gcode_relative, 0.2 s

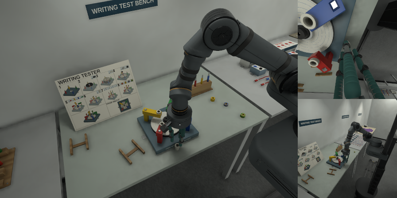R 397 266 79, 0 -1 -100, -51 -86 0, 35. Base. Camera -19 559 786, 70 -28 -66, -43 -90 -7

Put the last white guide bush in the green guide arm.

G91 G1 X-0.5 Y0.0 Z-6.2
